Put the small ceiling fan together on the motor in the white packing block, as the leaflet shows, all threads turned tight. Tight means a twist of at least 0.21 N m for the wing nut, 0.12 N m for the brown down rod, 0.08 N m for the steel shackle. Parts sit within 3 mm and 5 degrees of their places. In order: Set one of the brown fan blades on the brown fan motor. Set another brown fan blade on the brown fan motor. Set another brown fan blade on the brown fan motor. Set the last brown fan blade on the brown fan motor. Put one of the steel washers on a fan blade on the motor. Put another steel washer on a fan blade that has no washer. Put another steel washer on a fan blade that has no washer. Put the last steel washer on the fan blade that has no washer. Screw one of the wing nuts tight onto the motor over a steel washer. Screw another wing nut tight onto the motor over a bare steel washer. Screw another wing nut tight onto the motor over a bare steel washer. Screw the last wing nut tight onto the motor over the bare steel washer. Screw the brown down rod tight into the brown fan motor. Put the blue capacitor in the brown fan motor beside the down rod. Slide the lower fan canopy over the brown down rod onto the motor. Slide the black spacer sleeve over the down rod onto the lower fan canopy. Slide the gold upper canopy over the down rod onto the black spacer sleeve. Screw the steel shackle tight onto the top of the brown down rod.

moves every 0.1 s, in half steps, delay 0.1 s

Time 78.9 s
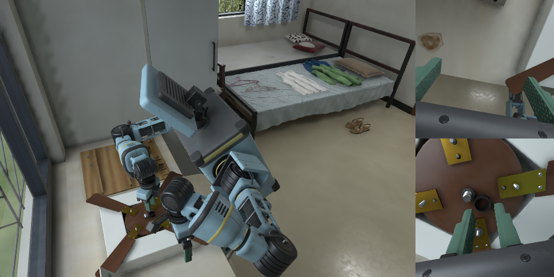C535 R434743468500600500536500593027e400698532 L476699389499600501462499593110e541681367

R412508588502490498503
R412514588500492498500e481502615
R412516588500492500500e489498616
R412516590500490500500
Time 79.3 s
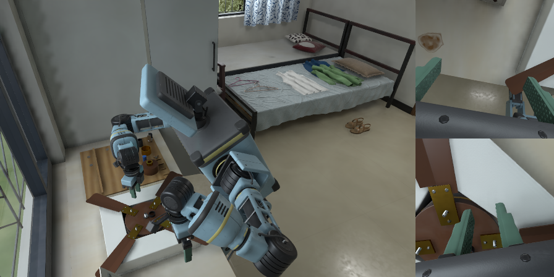C535 R415744487500600500529500596030e394699557 L476699389499600501462499593110e541681367

R412516590500490500500
R412516588502492500500
R412518588502492500500
R412518588500490500500
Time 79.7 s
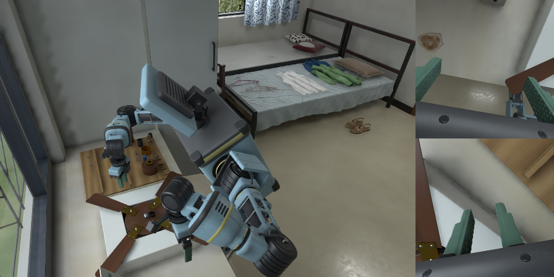C535 R395748507500600500523500597030e395700581 L476699389499600501462499593110e541681367

R410520588500490500503e523494576
R410520588500490500500
R413520586500490500500
R412520588500492500500
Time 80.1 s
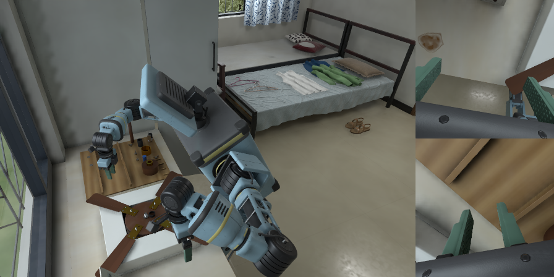C535 R376752527500600500515500599033e400699598 L476699389499600501462499593110e541681367

R410520588500492502500
R410522588500490502500
R413520586500490500500e508496515
R411520586500490500500e503494507
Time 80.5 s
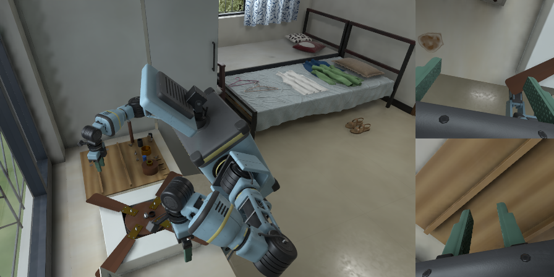C535 R357757547500600500508500600033e404700606 L476699389499600501462499593110e541681367

R413520584500492502500
R422522576500492502500
R439520560500492502500
R462518537
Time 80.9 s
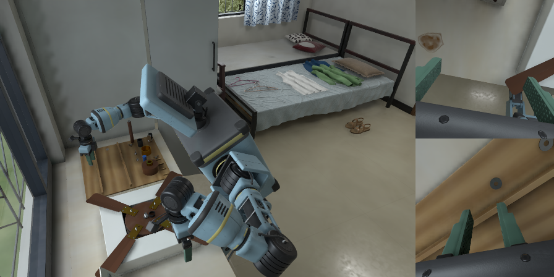C535 R339762565500600499502501600033e404700606 L476699389499600501462499593110e541681367

R482512516502498500500
R493506503
R498502500
hold
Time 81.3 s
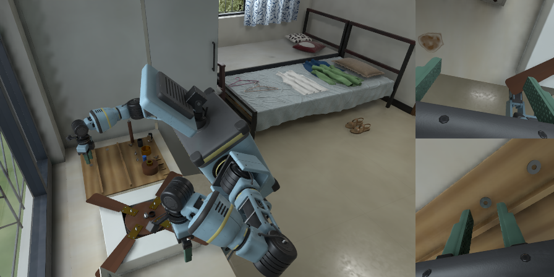C535 R335764569500600500501500600033e403701604 L476699389499600501462499593110e541681367

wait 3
R500500498
hold
R500500498
hold
hold
R500504500500494500497
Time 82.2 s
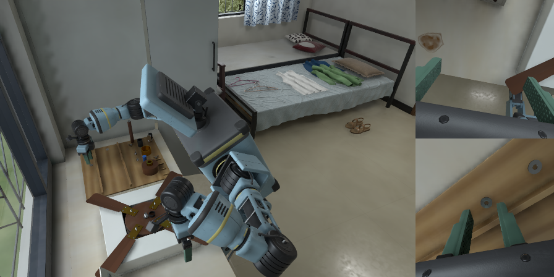C535 R335764568500600500501500600033e403701603 L476699389499600501462499593110e541681367

R500510502500488500495
R499518504498484500500
R499526504498484500500
R500528502500488500500
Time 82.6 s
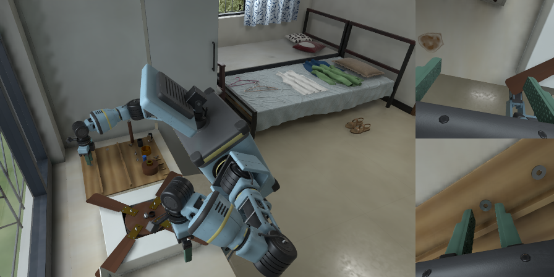C535 R335767569500600500492500600028e403702603 L476699389499600501462499593110e541681367

R500524500
R500516500
R500508500
hold
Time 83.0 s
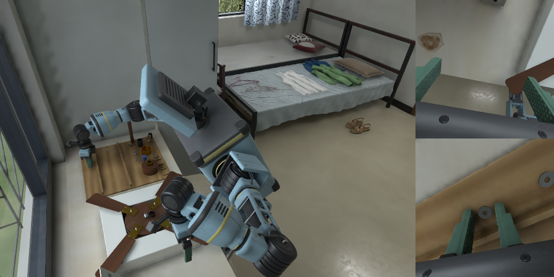C535 R335772569500600500488500599028e403704603 L476699389499600501462499593110e541681367

hold
R500500500500500500479
hold
hold
hold
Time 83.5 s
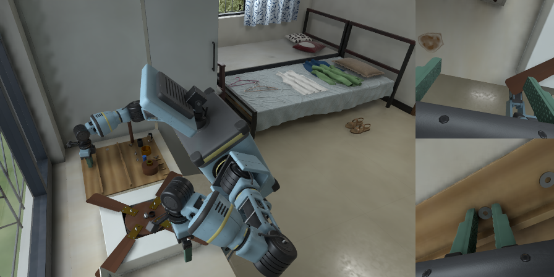C535 R335772569500600500488500599016e403704603 L476699389499600501462499593110e541681367

hold
hold
R500486498
R505470493500498500500
R518454474500494500500e503476510
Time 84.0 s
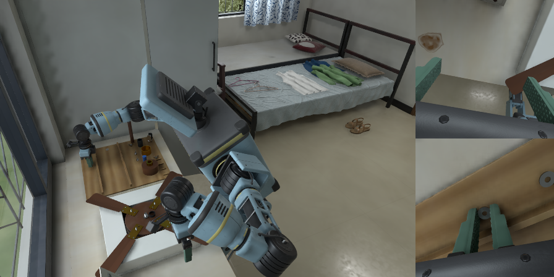C535 R335771569500600500488500599016e403704603 L476699389499600501462499593110e541681367

R535448451500488500500
R555454427500482500500
R568466409500478500500
R573472399500476500500
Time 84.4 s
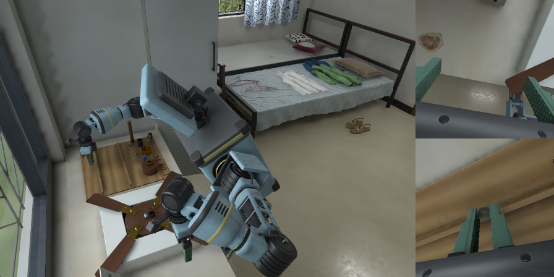C535 R343761558500600500479500598016e404700605 L476699389499600501462499593110e541681367

R575474398500474498500e487492476
R575474398500474498500e483490467
R575474398500476498500e480494457
R575474398500476500500e477496446
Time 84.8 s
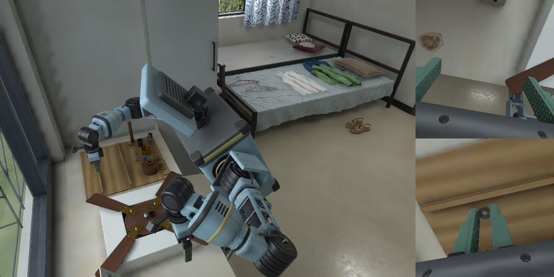C535 R359754536499600500461500592016e401698600 L476699389499600501462499593110e541681367

R573472399500476500500e478492442
R575476400500476498500
R573474397500474498500
R573478397498474500500
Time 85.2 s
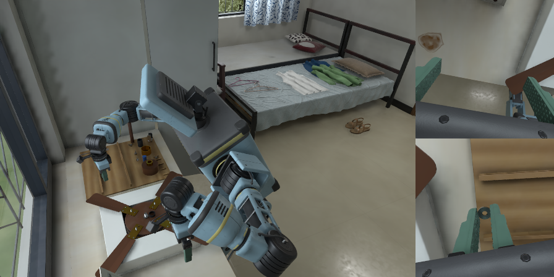C535 R375749514500600500445500583016e396697587 L476699389499600501462499593110e541681367

R575482398498476500500
R575486398500476500500e492492404
R573490397500474500500e498490399
R574494395500474500500e505492394
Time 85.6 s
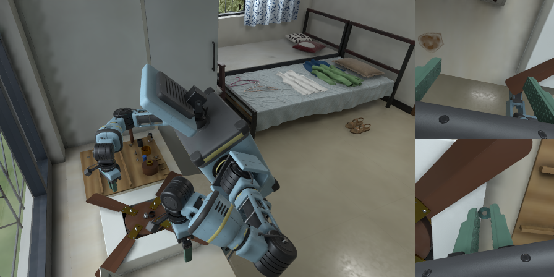C535 R392744491500600500430500571016e393696567 L476699389499600500462499593110e541681367

R576496396500476500500
R576498396500476500500
R573498397498476500500
R571502401498476500500
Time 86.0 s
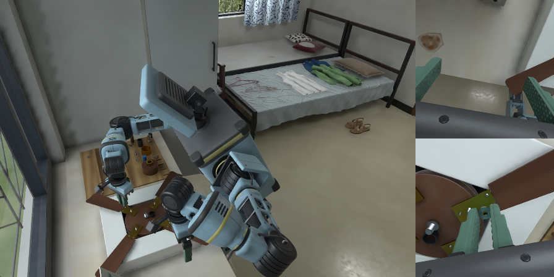C535 R408743467500600500418500557016e396695543 L476699389499600501462499593110e541681367

R566506408500478500500
R550512432500484502500e536496430
R533516456498488502500
R513514480498494500500
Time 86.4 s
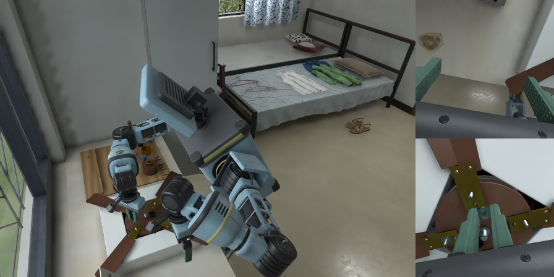C535 R422745448500600501410500543016e405695523 L476699389499600501462499593110e541681367

R503512496
R500506500
hold
hold
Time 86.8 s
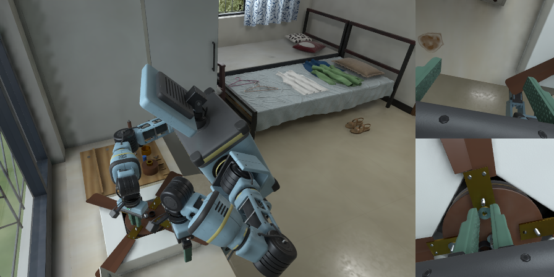C535 R424747446500600500409500540016e406696520 L476699389499600501462499593110e541681367

hold
hold
hold
R500500502
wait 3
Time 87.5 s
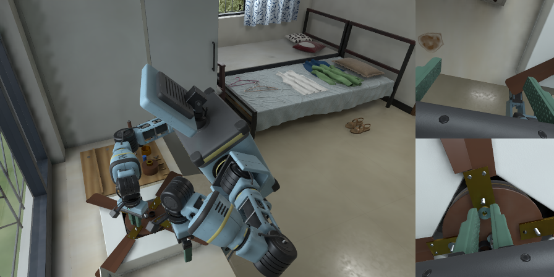C535 R424747446500600500409500540016e406696520 L476699389499600501462499593110e541681367

R498500498
R497502495
R499504494
R499504494
R499504496
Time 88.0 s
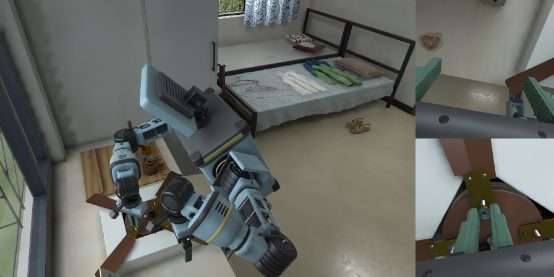C535 R424748445500600500409500541016e407696520 L476699389499600501462499593110e541681367

R498504498
R498506498
R498508498
R500510500
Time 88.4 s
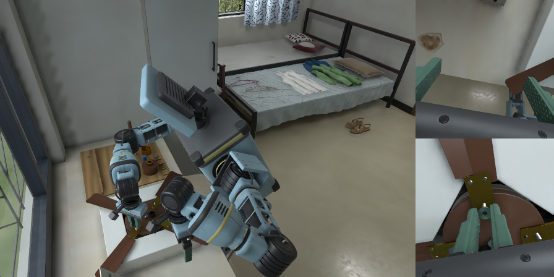C535 R423749444500600500409500540016e407697519 L476699389499600501462499593110e541681367

R500510500
R500510500
R500512500
R500512500
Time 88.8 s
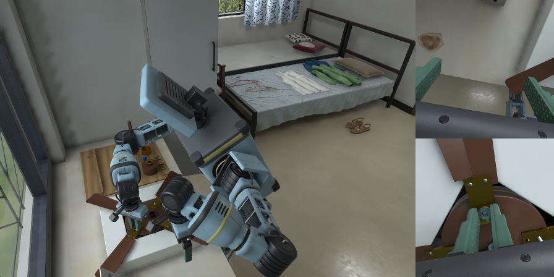C535 R423750444500600500409500540016e407698519 L476699389499600501462499593110e541681367

R500510500
R500510500
R500510500
R500508500
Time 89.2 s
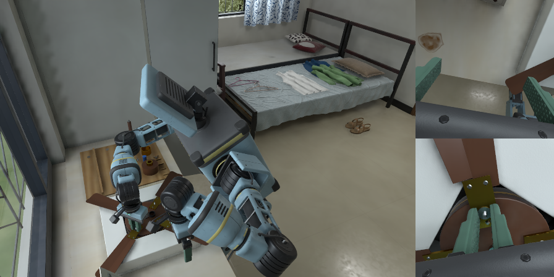C535 R423753444500600500409500540016e407699519 L476699389499600501462499593110e541681367

hold
hold
R500500500
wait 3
R500500500500500500511
hold
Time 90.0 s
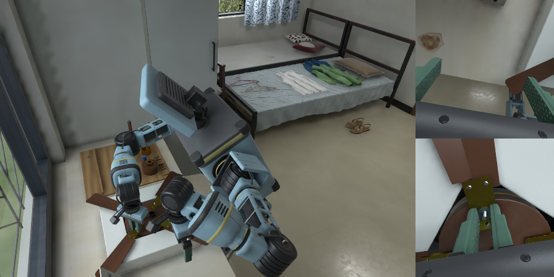C535 R423754444500600500409500540017e407700519 L476699389499600501462499593110e541681367

hold
hold
R500494500
R498482502
R494466511500504500500
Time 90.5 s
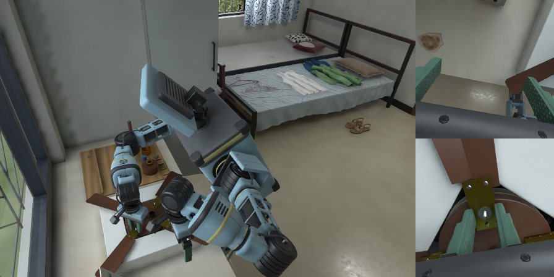C535 R423753444500600500409500540027e407700519 L476699389499600501462499593110e541681367

R485450534500510500500
R473448561500516500500
R457462589500524500500
R450480608500530500500e454494607
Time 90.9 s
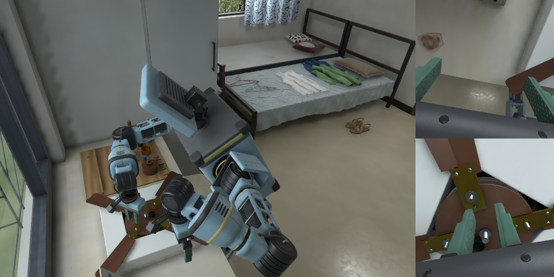C535 R420744451500600500412500547027e403696526 L476699389499600501462499593110e541681367

R447494618500532498500e461500616
R444502619500532498503e470504623
R445510617500532498500
R445514617502534500500
